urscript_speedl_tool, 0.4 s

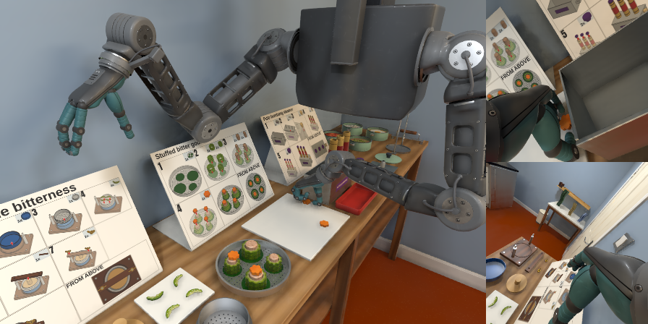R -278 203 574, 0 100 0, -63 0 -77, 96, tips 15 -12 123, 21 106 124, 4 106 125, -13 107 122. L 232 581 960, 1 100 0, 84 -1 -55, 26, tips 17 -18 106, 16 -75 107, 6 -44 74, -10 -40 66. Camera 1427, 0 40 92, 100 0 0

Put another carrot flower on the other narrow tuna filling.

speedl(in_tool([0.000, 0.000, 0.000, 0.00, 0.00, 0.00]), a=5) # right
rq_move(0) # right
set_thumb([0.000, 0.000, 0.000]) # right
set_index([0.000, 0.000, 0.000]) # right
set_middle([0.000, 0.000, 0.000]) # right
set_ring([0.000, 0.000, 0.000]) # right
speedl(in_tool([0.003, 0.000, 0.002, 0.00, 0.00, 0.00]), a=5) # left
rq_move(203) # left
set_thumb([0.001, -0.013, -0.002]) # left
set_index([0.000, 0.014, -0.001]) # left
set_middle([0.000, 0.000, 0.000]) # left
set_ring([0.000, 0.000, 0.000]) # left
